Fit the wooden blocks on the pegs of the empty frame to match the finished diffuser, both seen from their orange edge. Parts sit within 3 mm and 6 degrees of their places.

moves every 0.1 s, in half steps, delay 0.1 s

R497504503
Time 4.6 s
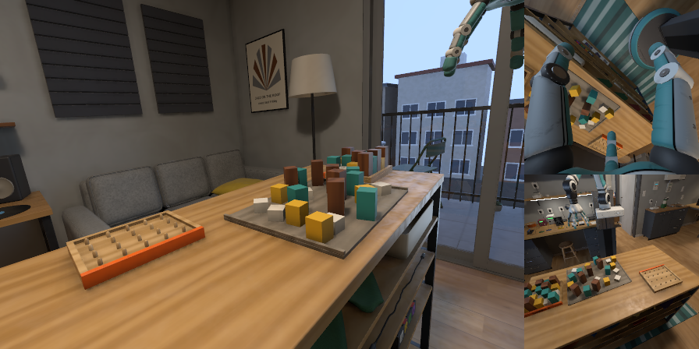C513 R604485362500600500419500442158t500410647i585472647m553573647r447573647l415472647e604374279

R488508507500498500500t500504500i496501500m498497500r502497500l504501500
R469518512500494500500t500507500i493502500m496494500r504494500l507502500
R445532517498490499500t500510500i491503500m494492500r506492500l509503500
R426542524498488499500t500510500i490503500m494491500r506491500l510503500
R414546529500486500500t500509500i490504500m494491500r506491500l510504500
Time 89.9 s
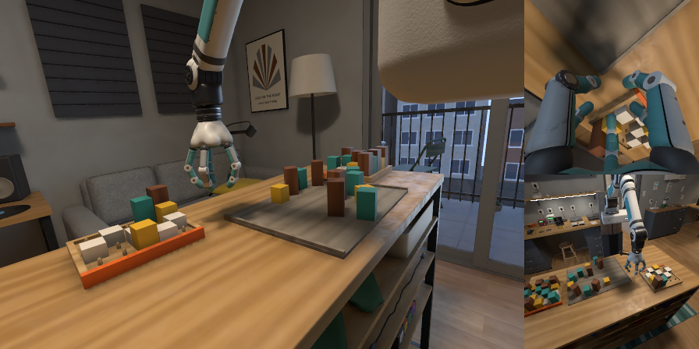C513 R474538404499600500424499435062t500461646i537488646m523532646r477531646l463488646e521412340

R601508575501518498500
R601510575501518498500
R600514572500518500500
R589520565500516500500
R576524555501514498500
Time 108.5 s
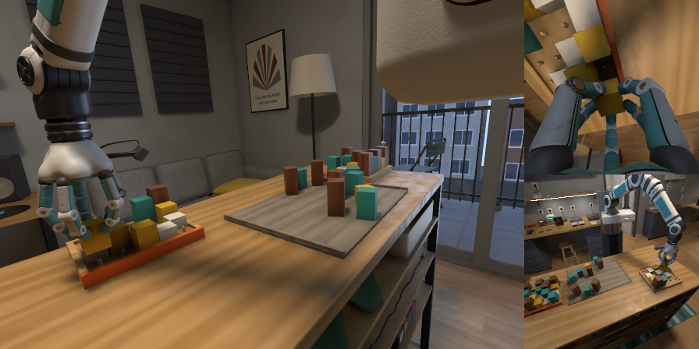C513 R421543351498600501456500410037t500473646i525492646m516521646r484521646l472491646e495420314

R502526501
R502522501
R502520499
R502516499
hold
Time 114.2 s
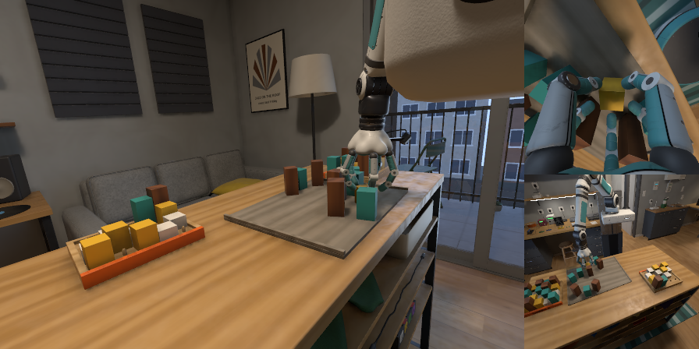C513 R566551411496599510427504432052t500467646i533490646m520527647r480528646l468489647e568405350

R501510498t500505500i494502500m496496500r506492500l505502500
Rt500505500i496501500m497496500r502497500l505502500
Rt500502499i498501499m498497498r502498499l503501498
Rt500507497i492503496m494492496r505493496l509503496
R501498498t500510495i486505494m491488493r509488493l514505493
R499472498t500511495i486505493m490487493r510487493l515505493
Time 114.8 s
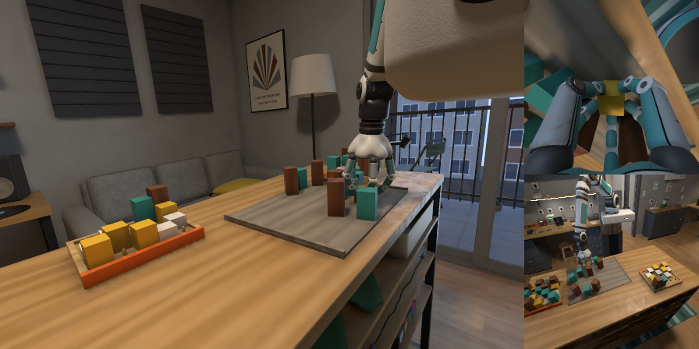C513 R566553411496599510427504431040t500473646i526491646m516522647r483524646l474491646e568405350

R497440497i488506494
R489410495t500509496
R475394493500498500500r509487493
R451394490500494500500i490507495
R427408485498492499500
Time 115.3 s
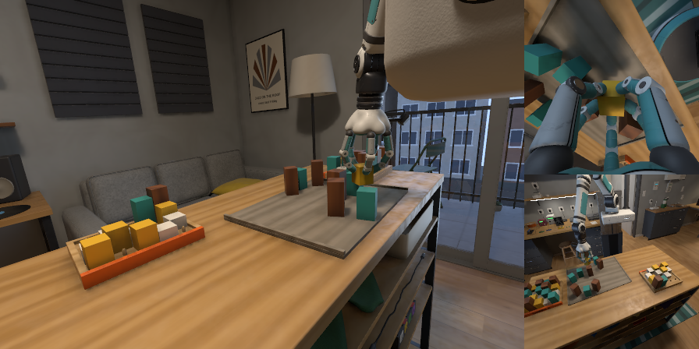C513 R562531410496599510428505431039t500474646i524490645m516522646r483524646l475492646e565390337

R402442480498488499500
R384474477499486502500
R376494477499486502500
R376498477500486500500
R377500477500486500500i491508495m490488493
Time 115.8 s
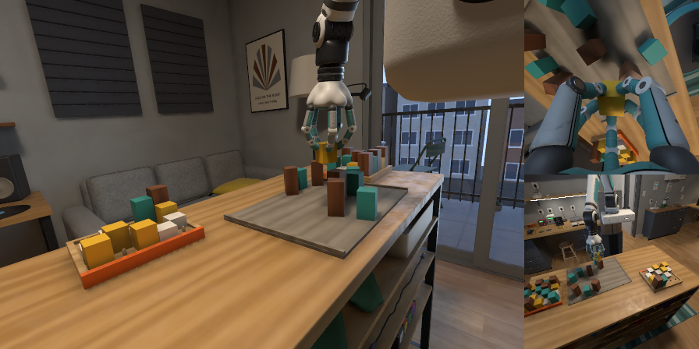C513 R532520405496599509437504423039t500474646i525491645m516522646r483524646l475492646e552386330

R378502475501486502500
R378502475501486502500
R376500477499486502500
R376500477499486502500
R377502477499486502500
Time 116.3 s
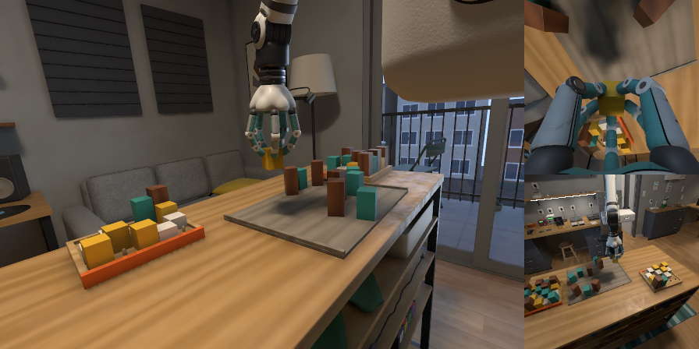C513 R498520399494599509448505415039t500474646i525491645m516522646r482524646l475492646e537390328

R377500477499486502500
R377500477501486502500
R378502475501486502500
R380504476499486502500
R379508478499486502500i492508496l513506494
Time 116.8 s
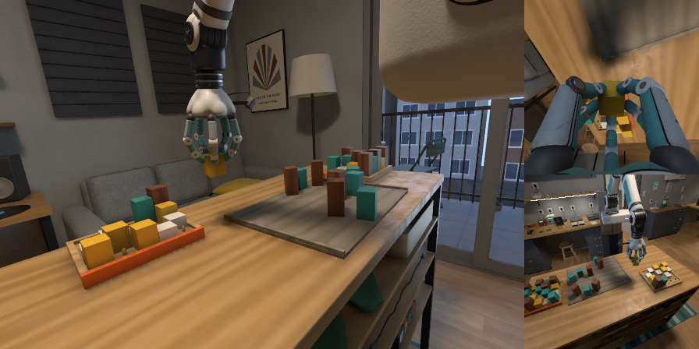C513 R463520392493599508459505409039t500474646i525491645m516522646r482524646l475492646e521399327

R379510478499486502500
R379512478499486502500
R379516478501486502500
R381524478501486502500
R386532478499486502500
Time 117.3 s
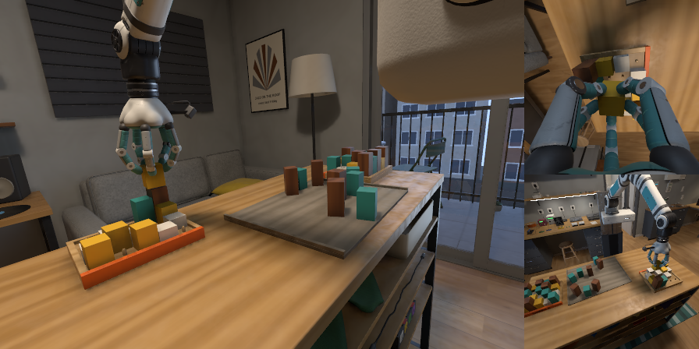C513 R429524386492599507472505404039t500474646i525491645m516522646r482524646l475492646e504417326

R400542480499488502500
R419548485501490502500
R450548492
R478544496499498502500
R494526498i492509495m490487492r510487492
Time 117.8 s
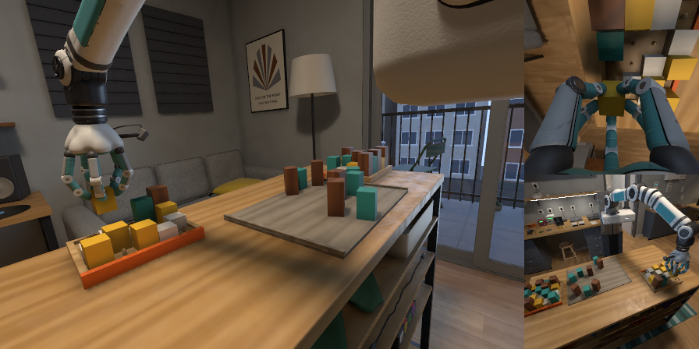C513 R407536382491599506480504402039t500474646i525491645m516522646r482524646l475492646e493442326

hold
R502500499501500502500
hold
hold
hold
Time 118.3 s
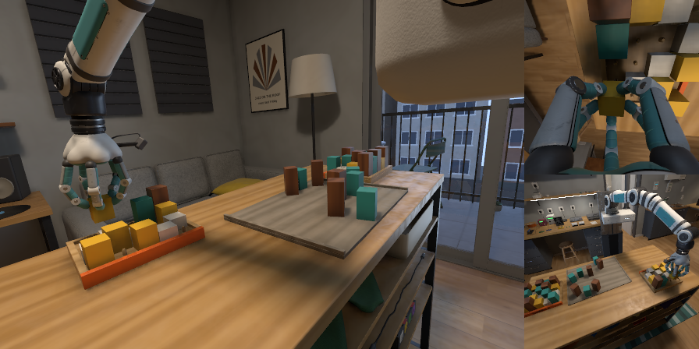C513 R406538382490599506481504402039t500474646i525492645m516522646r482524646l475492646e493443326

hold
R506498502t499508497i493509497
hold
hold
R504500499
hold
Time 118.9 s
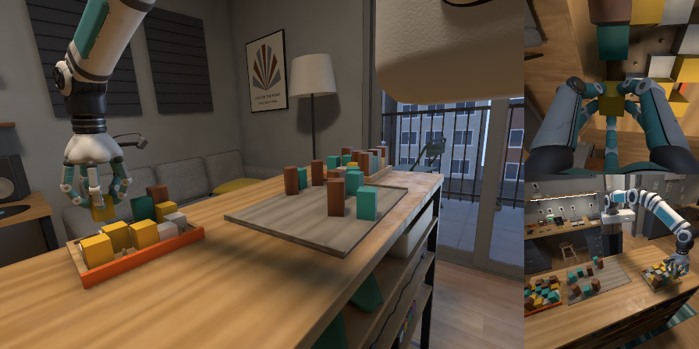C513 R406538382490599506481504402039t500474646i525492646m516522646r482524646l475492646e493442326

hold
R504510499498498499500
R504520501499498498500
R504528501
R502528499
R502526499
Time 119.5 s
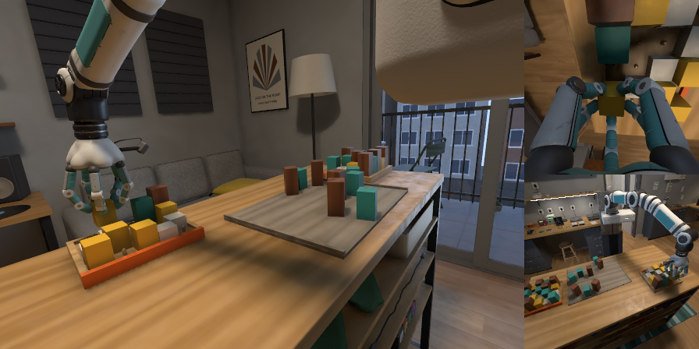C513 R406543383491599506482504402039t500474646i525492646m516522646r482524646l475492646e493448326

R502520499
R504518499
R504518499
R504518499
R504518499
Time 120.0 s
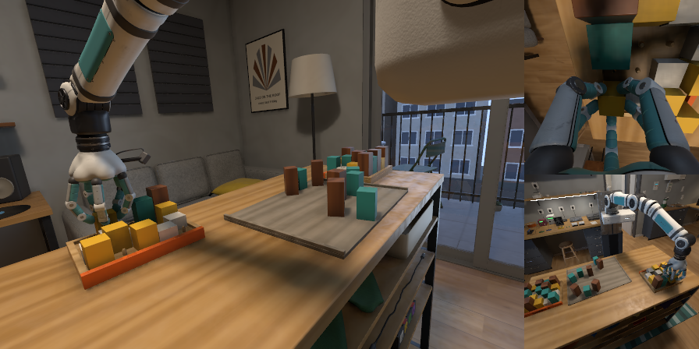C513 R406548382491599506482504402039t500474646i525492646m516522646r482524646l475492646e493452327

hold
R504504499t499508496i493509495m491488493
hold
hold
Rt500504498i496505498m495494497r506493496l506503497
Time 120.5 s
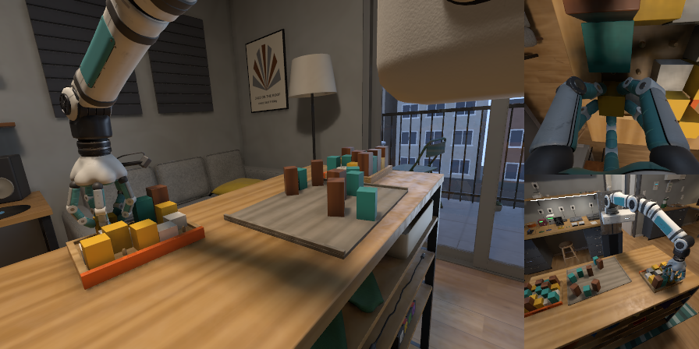C513 R406550382491599506482504402039t500474646i525492646m516522646r482524646l475492646e493453327

R504502499t500500501i500500501m500500501r500499500l501500500
Rt500499500m500501500r500501500l499500500
R502500499t500499500i501500500m500501500
R502500499i501500500m501501500r500501500l500500499
R502494499t500499500i502500500m501501500l499500500
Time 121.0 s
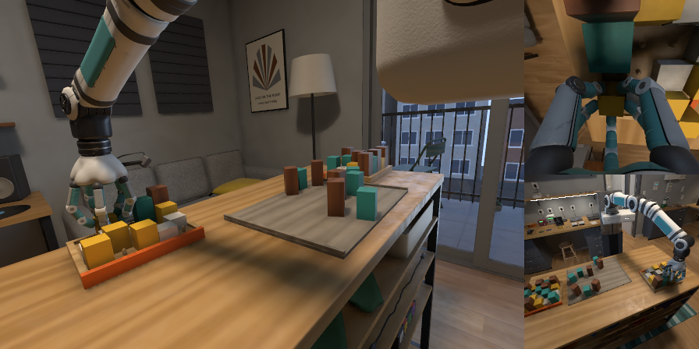C513 R406549382491599506482504402043t500472646i526491646m516523646r481525646l473491647e493453327

R504470499t500494500i506499500m503504500r497504500l495498500
R508442502t500490500i510498500m506508500r494508500l491497500
R529420517500502500500t500490500r494508500l491497500
R557416533500504500500t500494500i507498500r497505500l494498500
R583430551500506500500r500501500
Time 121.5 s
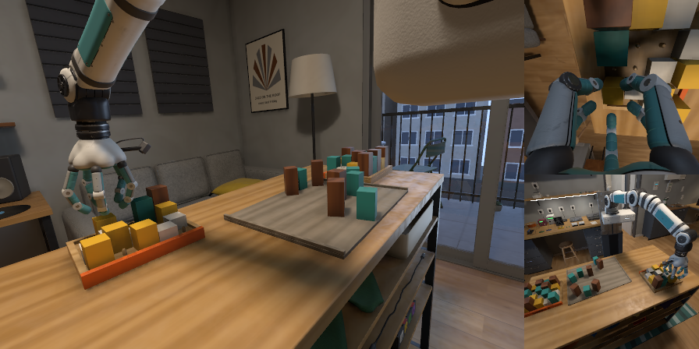C513 R410536385491599506481504402061t500462646i535489646m522531646r476533646l465489646e496436328

R599454560499510498500r501499500
R608474566499510496500r501498500
R609486569499510496500
R609494569499510498500
R609498569499510498500
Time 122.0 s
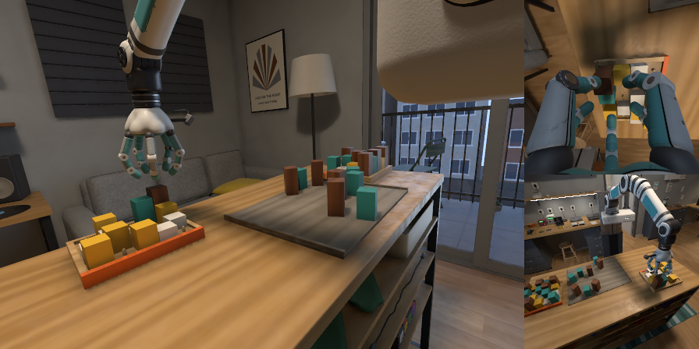C513 R437526402493600506472504404062t500461646i537488646m523532646r477532646l463488647e510421335

R612500567497508497500
R611500569499508498500
R611502569499510496500
R609502569499510496500
R609502569499510498500
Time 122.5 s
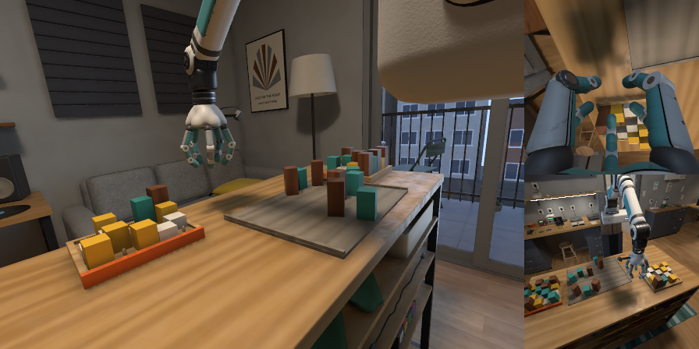C513 R467526422496600505464503407062t500461646i537488646m523532646r477532646l463488647e523418345

R609500569499510498500
R609500569499510498500
R610502567499510498500
R609504569498510499500
R610508567498510499500
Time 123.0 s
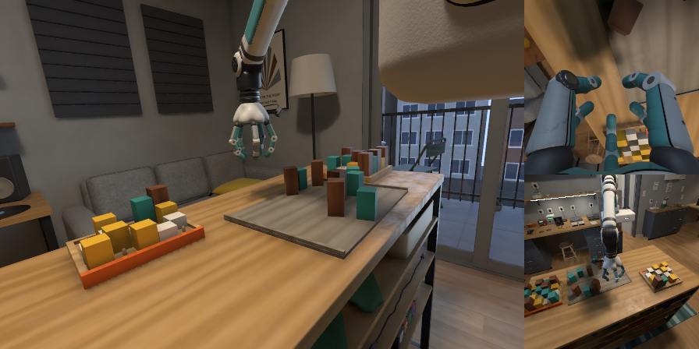C513 R497526441498600503455502411062t500461646i537488646m523532646r477532646l463488647e536424355

R610516567499510498500
R604524565501508498500
R590540557500508500500
R573550544500506500500
R547554526501504498500
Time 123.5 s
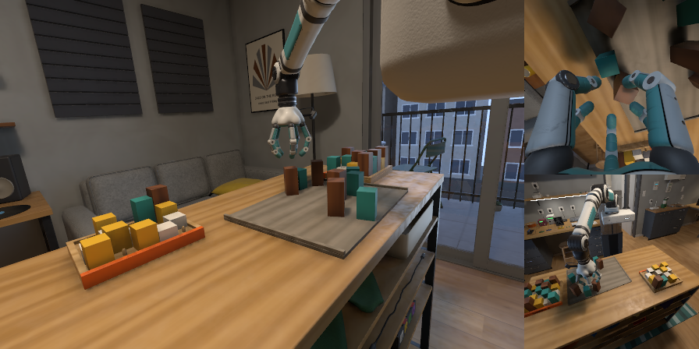C513 R524534458499600501448500415062t500461646i537488646m523532646r477532646l463488647e548442364

R522546510502502499500
R506528502
hold
hold
hold
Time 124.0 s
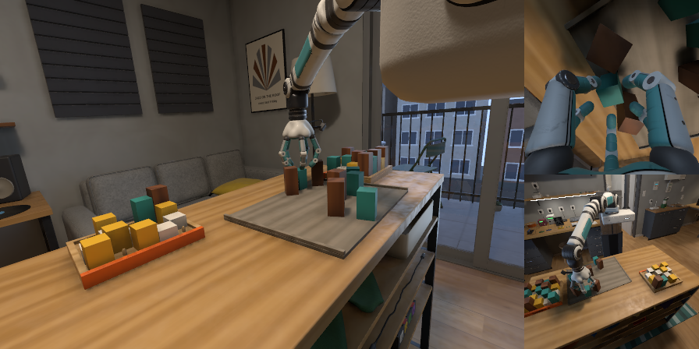C513 R529541461499600502447501415062t500461646i537488646m523532646r477532646l463488647e549449365

hold
hold
R497502495
hold
hold
hold
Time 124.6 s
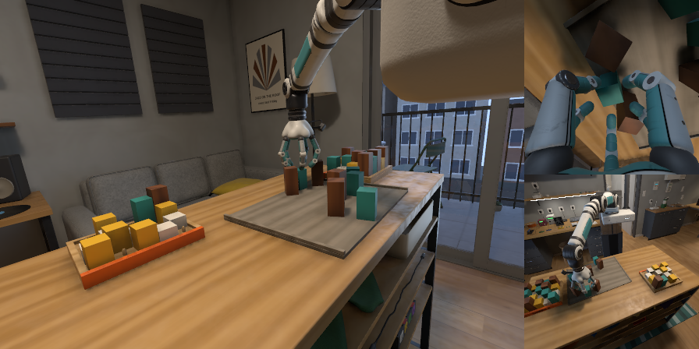C513 R528542461500600502447501415062t500461646i537488646m523532646r477532646l463488647e549448365

R499522498t500503500i497501500m499498500r502498500l503501500
R499540498498498499500t500506500i494502500m497495500r504495500l507502500
R499540498t500510500i491503500m495492500r506493500l510503500
R501524498t500511500i489503500m494491500r507491500l511504500
R501512496t500505500i495501500m494492500r506492500l505502500
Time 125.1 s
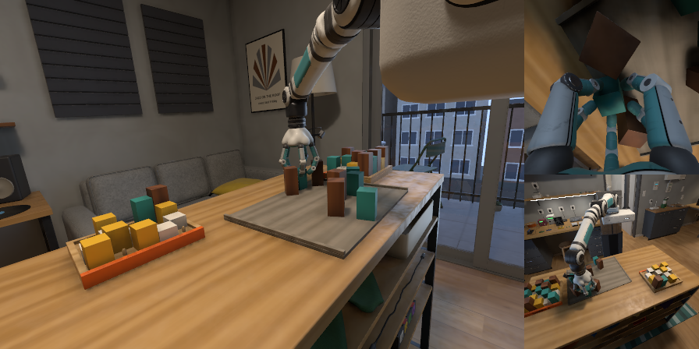C513 R528549461500600501448501415046t500470647i530491647m519526646r482526646l471491647e548456365

Rt500504500i495501500m497496500r503496500l505502500
Rt500502499i497501499m499499499r501499499l504501498
Rt500507498i491503497m496495497r504495497l510503496
R501498498t500510496i486504494m492490494r507489494l515505493
R501472498t500511495i484504493m490488493r508487493l517505492
R501440498i485503493l517504492
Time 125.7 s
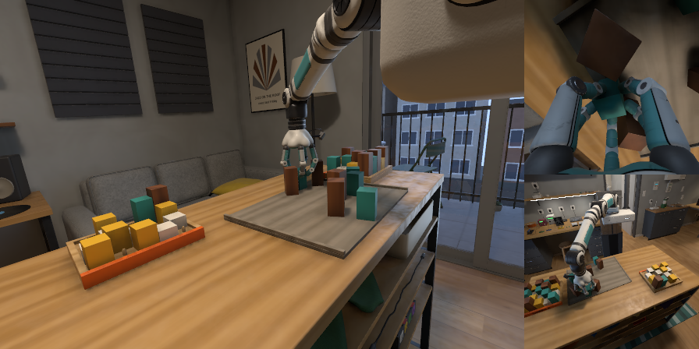C513 R528547461500600501448501415038t500474646i526493646m517522646r484522646l473492647e549454365

R501404498m491490494
R501382496i486502494m491491495
R499370496i486501494
R493378488
R465422461
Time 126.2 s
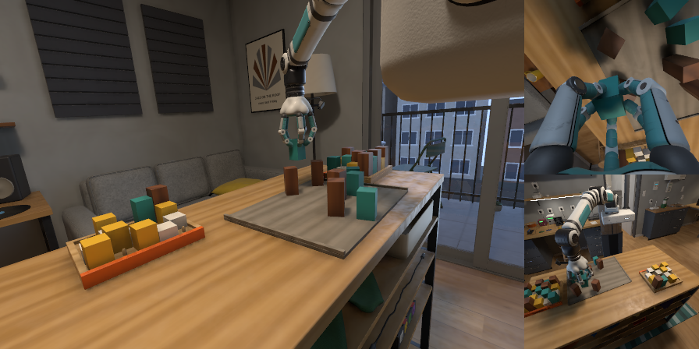C513 R528517460500600501448501415038t500474646i526493646m517521645r484522646l473492647e549433362

R438468432500498500500
R422492415m490492495
R414496409500498500500
R411500406
R409500403i486500494m490493495
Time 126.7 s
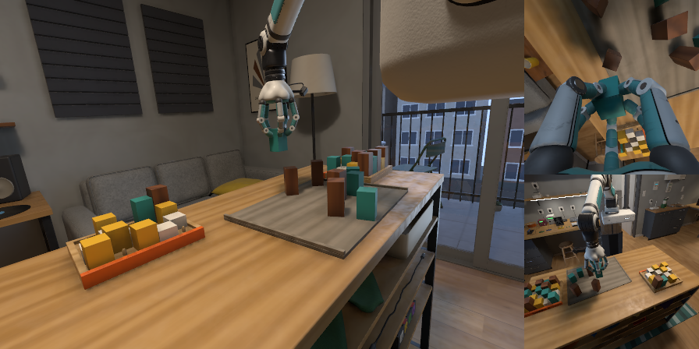C513 R506512438500600502449501414038t500474646i526493646m517521646r484522646l473492647e540411349

R411500404498498501500
R411500404
R411502406500498500500
R411500406500498500500
R411500406i486499494
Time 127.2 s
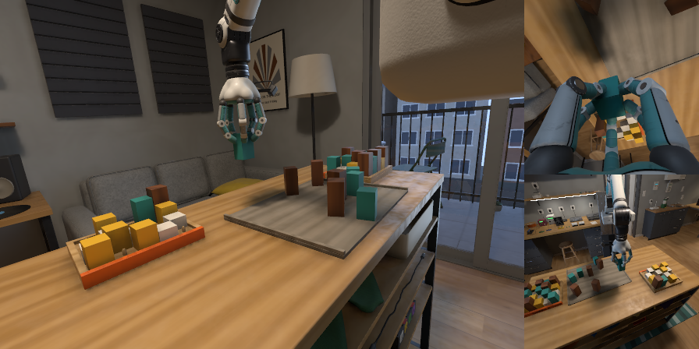C513 R481512412500600502450501413038t500474646i526493646m516521645r484522646l473492647e530401336

R411500406499498502500
R413500404499496502500
R412500406
R419514414498498499500i486498494m490494495
R430534424
